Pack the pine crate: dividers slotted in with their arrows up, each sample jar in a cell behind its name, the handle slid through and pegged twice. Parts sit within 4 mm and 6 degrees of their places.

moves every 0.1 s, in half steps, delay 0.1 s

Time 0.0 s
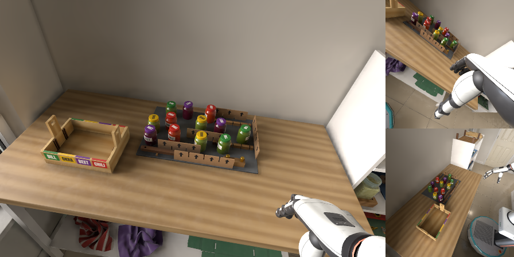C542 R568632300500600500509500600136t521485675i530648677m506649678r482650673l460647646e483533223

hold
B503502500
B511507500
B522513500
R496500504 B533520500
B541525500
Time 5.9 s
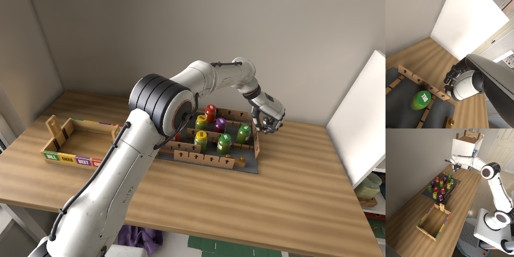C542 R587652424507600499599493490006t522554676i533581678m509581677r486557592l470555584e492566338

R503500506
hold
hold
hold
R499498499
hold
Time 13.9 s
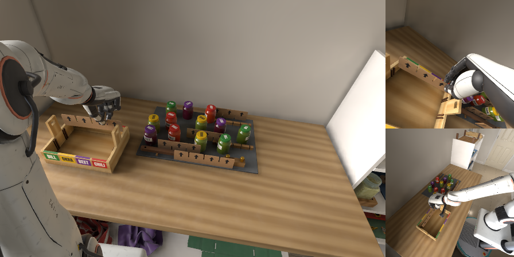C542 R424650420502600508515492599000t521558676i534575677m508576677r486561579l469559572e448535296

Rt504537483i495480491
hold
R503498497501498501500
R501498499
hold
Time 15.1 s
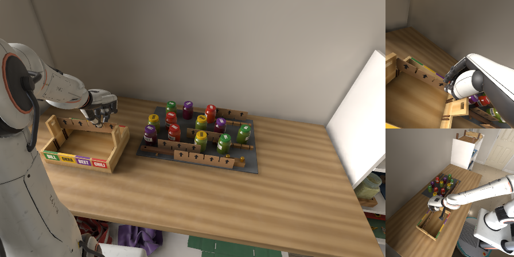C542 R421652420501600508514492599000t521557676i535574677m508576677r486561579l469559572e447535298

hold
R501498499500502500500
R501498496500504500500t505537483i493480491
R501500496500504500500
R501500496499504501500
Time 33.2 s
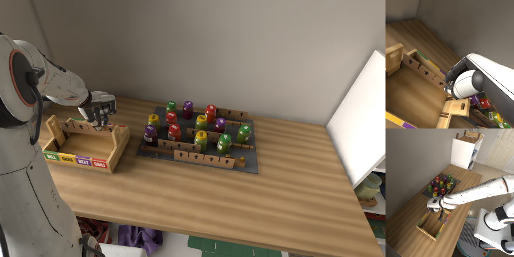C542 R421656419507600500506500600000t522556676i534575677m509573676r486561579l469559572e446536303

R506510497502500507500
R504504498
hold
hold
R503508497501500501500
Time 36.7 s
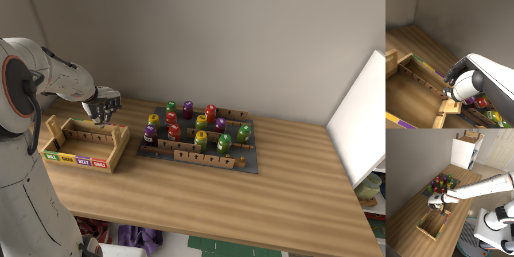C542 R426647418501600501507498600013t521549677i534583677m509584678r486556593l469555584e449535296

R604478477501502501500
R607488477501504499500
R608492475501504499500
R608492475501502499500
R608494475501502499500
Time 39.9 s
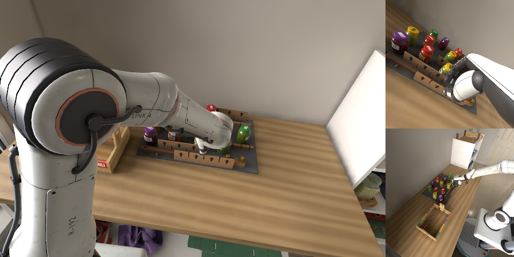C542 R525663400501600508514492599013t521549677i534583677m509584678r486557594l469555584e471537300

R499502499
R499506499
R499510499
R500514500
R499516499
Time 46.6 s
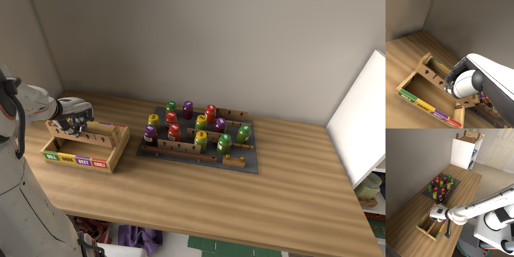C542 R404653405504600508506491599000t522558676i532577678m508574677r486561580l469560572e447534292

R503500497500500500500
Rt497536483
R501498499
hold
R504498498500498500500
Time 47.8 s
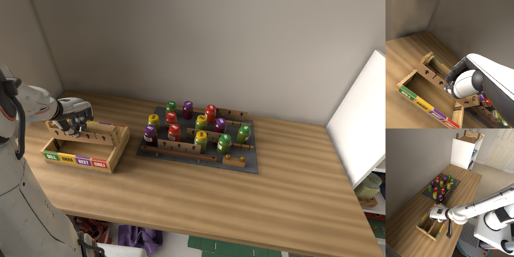C542 R404653405505599509502491600000t521558676i532577678m508574677r486561580l469560572e447534291

hold
R504498498m497483490
Rm495484491
hold
Rm496482490
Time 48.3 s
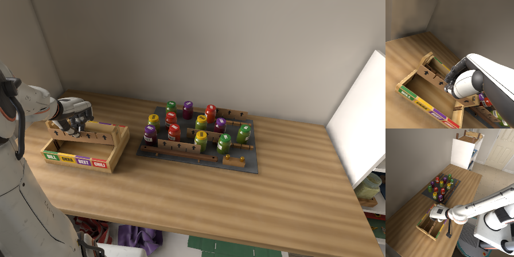C542 R404653405505599509502491600000t521558676i532576677m511575677r486561580l469560572e447534291

hold
R501500499500504500500i497482492m498480488
R501500499500508497500m504478486
R501498499498508496500
Rm498480489
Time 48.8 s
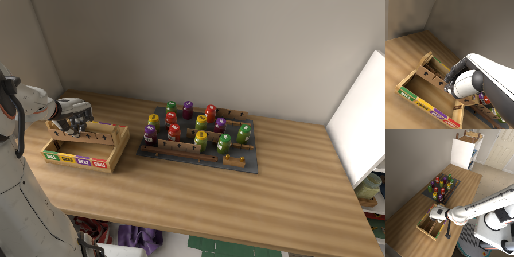C542 R404653405507599508506491599000t521558676i534576677m509575677r486561580l469560572e447534292

hold
R501500499m497481490
Ri496484493m495482490
R501498499500502500500
R501498499499504501500
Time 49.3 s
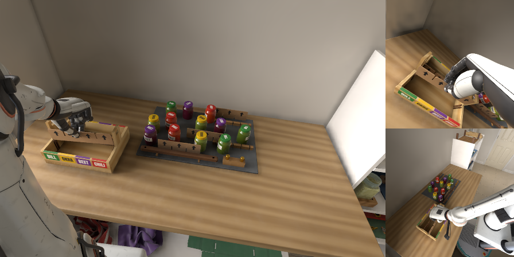C542 R404653405507599508507492599000t521558676i533575677m512575678r486561580l469560572e446534293

R501500499499504501500
hold
hold
hold
R501504501499504499500
R501508501500508497500
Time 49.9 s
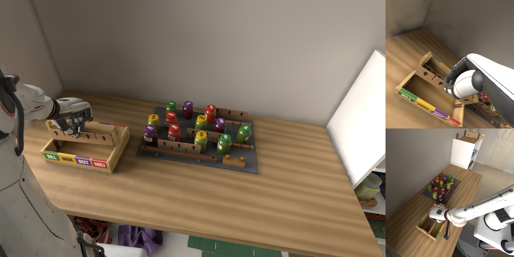C542 R404653405507600507509493599000t521558676i533575677m512575678r486561580l469560572e446535293

R500512500501506496500t497536483m495481489
R500512500500502497500
R501510499t499536483m497479488
Rm502478487
R501498499
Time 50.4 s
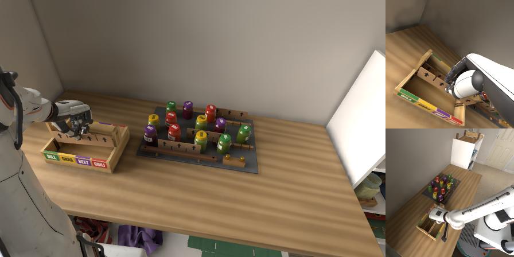C542 R403656405510599506513493599000t517558676i533575677m506575677r486561580l469560572e443535296

Rm498479488
hold
R503490497501500501500
R503484497503498506500
R499490499
R497500500500500503500t502537483
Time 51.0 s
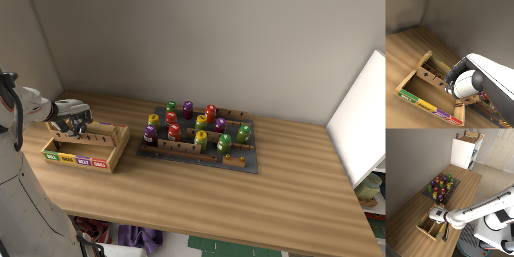C542 R403655405508599507512492599000t519557676i534575677m509575677r486561580l469560572e444535295

R497508500
R500512500
R501508499
hold
hold
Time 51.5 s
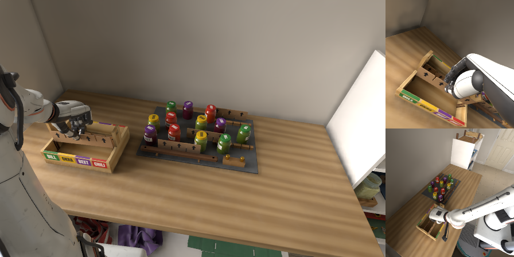C542 R403657405507600507512492599000t519557676i534575677m509575677r486561580l469560572e444535296

R503504497500500503500
R506508497500500506500t503537483
R507508498502500507500
R507506498502500507500
R504504498502500504500
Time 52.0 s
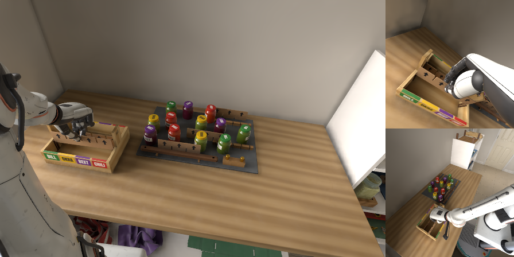C542 R403658405503600507512492599000t519557676i534575677m509575677r486561580l469560572e444535296

R503502497
hold
hold
R504506498501500501500t504537483m497478487
R504514498500500503500
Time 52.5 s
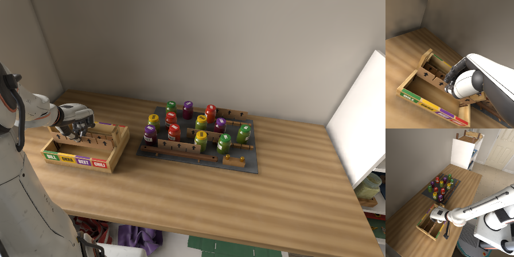C542 R403659405501600508512492599000t519557676i534575677m509575677r486561580l469560572e445535295

R504522498
R503524500
R501526499
R501526499
R501524499
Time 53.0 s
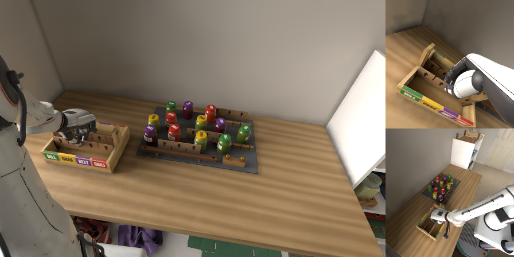C542 R404666405501600508512492599000t520557676i534575677m511575677r486561580l469560572e443536299

R501522499
R501514499
hold
Rt505537483
hold
Rt503528489i497488495m497483491
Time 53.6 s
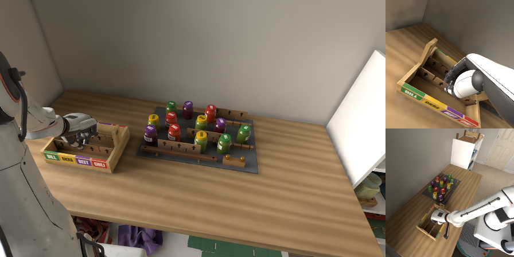C542 R404670405500600508513492599000t520557676i534576677m511575677r486561580l469560572e441537302

Rt501510497i499496498m499494497
Rt500499500i500501500m500501500
Ri500501500
Rt499499500i500502500m500501500
Rt500499500i500502500m500502500
Rt500495499i500506500m500507499r500499502l500499502
Rt501494499m499507499r500500505l500500504
Rt501496500i500503500m498504500r500499506l501497507
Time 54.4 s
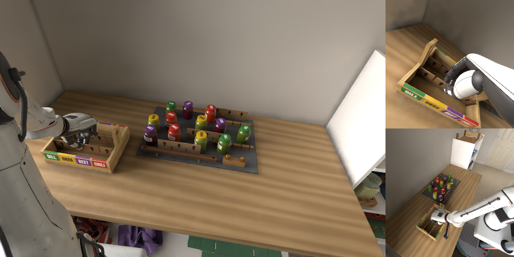C542 R403670405500600508513492599005t520553676i534580677m511579677r486561580l469559573e441537302

Rr500499504l500498504
R501496499r500496506l501497505
R501478499r500497505l501499506
R503458500r500498505l501499504
R504436498r500500503l501500503
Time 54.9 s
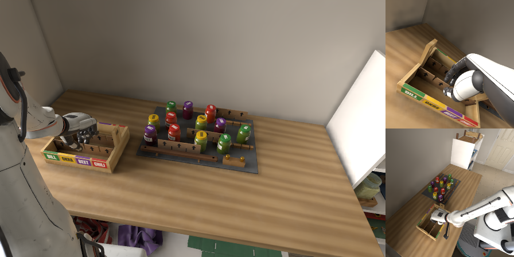C542 R403668405500600508513492599013t521549676i534583677m509584677r486557590l470555582e442536301

R506422497r500501502
R516414501
R531418502r500500501
R560434504
R584454504
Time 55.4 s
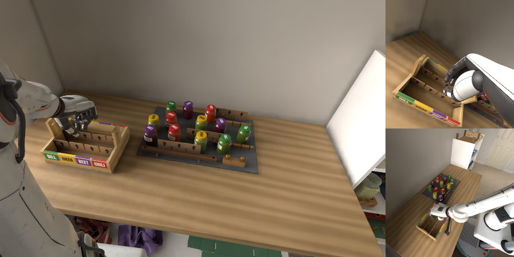C542 R407648406500600508513492599013t521549676i534583677m509584677r486557593l470555585e449534288

R598474507
R605486508
R606492507
R606492507
R606492507
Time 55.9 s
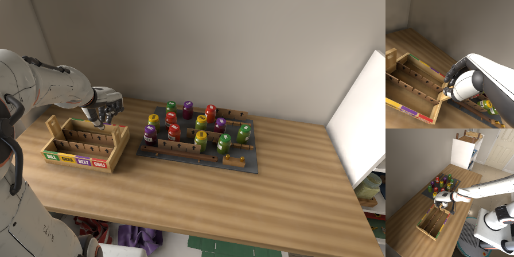C542 R432641408500600508512492599013t521549676i534583677m509584677r486557594l470555585e453533279

R605492505
R605492505
R606492507
R608494508
R608496508
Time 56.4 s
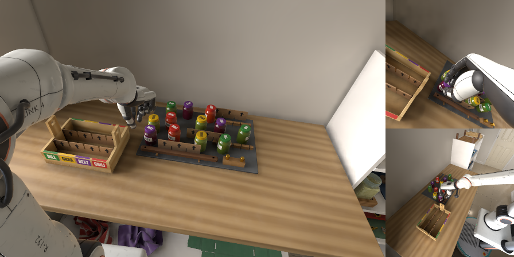C542 R461639411499600508513492599013t521549676i534583677m509584677r486557594l470555585e453533280

R603510507
R599528505
R589550504
R577566503
R567576502
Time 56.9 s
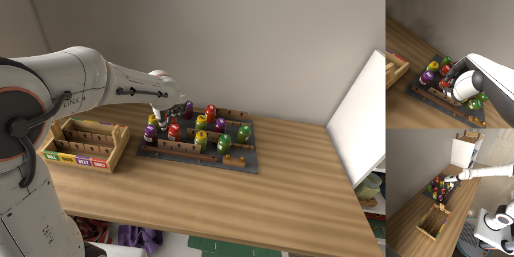C542 R488645414499600508513492599013t521549676i534583677m509584677r486557594l470555585e457534291

R557576501
R541562500
R527542501
R511520500
hold
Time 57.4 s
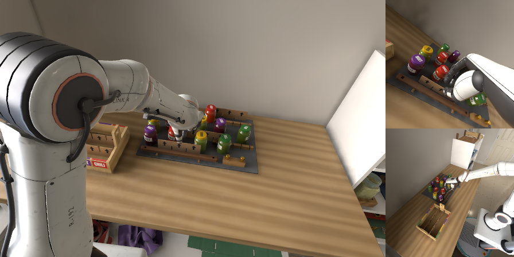C542 R502662415500600508513492599013t521549676i534583677m509584677r486557594l470555585e465537304

R499498499
hold
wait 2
R497498497
R496498499
hold
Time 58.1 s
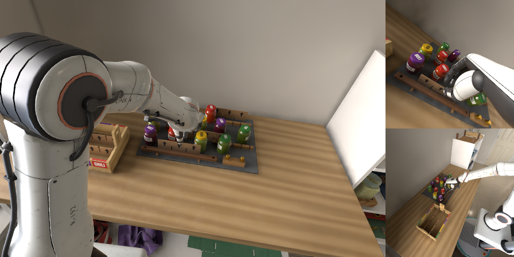C542 R502663415501600508513492599013t521549676i534583677m509584677r486557594l470555585e465537304

hold
hold
R500504497
R500510497
R500512497
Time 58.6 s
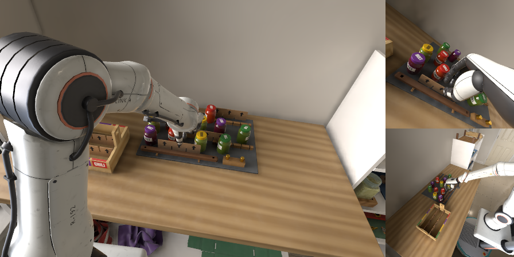C542 R502664415501600508513492599013t521549676i534583677m509584677r486557594l470555585e465538305

R499512499
R499516499
R501518499
R501518499
R499516499
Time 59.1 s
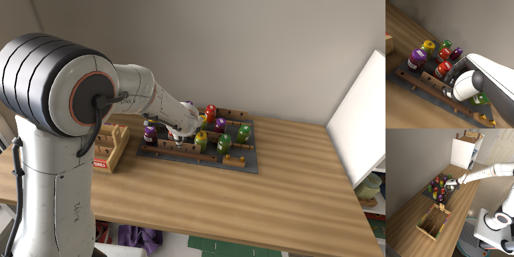C542 R502668415501600508513492599013t521549676i534583677m509584677r486557594l470555585e467539307

R499510499
hold
hold
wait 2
Rt500503500i500499500m500498500
Rt500505500i500497500m500496500
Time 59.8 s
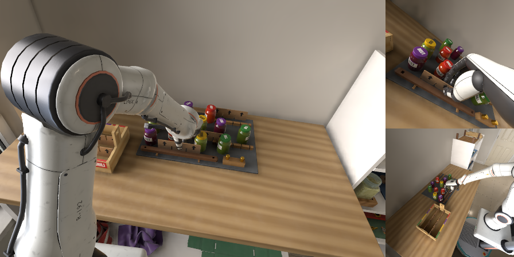C542 R502670415501600508513492599012t521549676i534583677m509583677r486557594l470555585e468539309

Rm500496500
Rt500504500i500497500m500496500
Rt500504500i500497500m500496500
Rt500504500i500497500m500496500
Rt500499500i500496500m500501500
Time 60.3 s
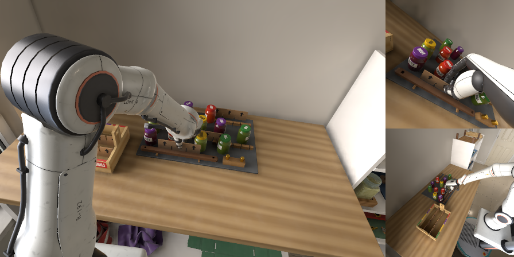C542 R502670415501600508513492599001t521555677i534578678m509578678r486557594l470555585e468539309

Ri500498501m500501500
Rt501510497i499498499m499496498r500500498l500500498
Rt502521493i498494497m499491496r500500496l500500496
R500496497t503526490i497491495m499488494r500500496l501500496
R500482497i497489496r500500496l501501496
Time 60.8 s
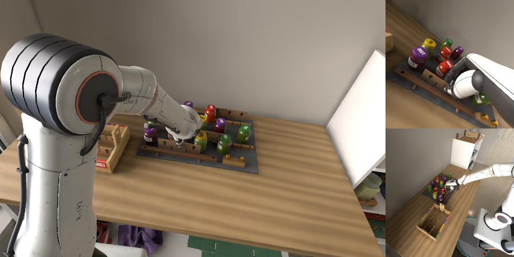C542 R502670415501600508513492599000t521558676i533578678m509577677r486557591l470555582e468539309

R499464499r500500496l501501496
R500444500t502522492i498489496r500500496
R500428500r500501496l500501497
R500414497r499501496l500501497
R497410497
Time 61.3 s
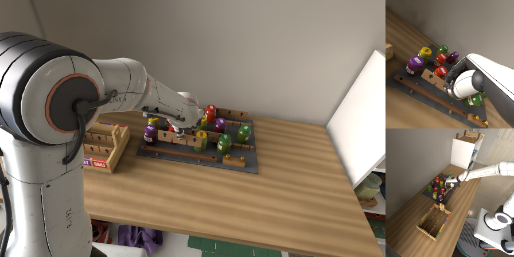C542 R502657415501600508513491599000t521559676i533578678m509577677r487557584l470557577e464537302

R490406499500494500500t502522491i498489495r499501497l500501497
R479412499499486501500
R462428500499476501500
R446448499499468501500r500502499l500501499
R436468501500464500500
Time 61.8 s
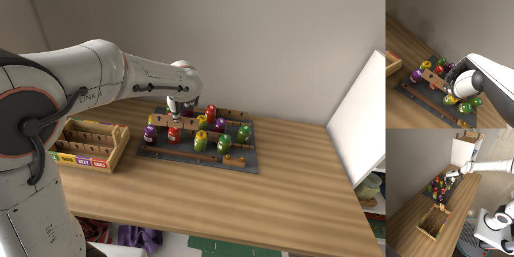C542 R496634415500600509500491600000t521559676i533578677m509577677r486558581l469558573e458534291

R434482501500462500500
R434490501499460501500m499488495r500502499
R434494501500460503500
R434496501500460503500
R434496501500462503500
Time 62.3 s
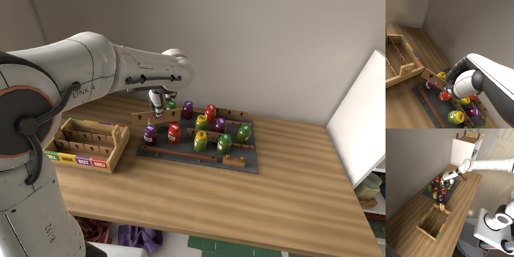C542 R478631415498600508465492593000t521559676i533578677m508577678r486561580l469559573e457534291

R434496501499462504500
R434496501499460504500
R434496501500460503500
R434496501500462503500
R432494502500462503500
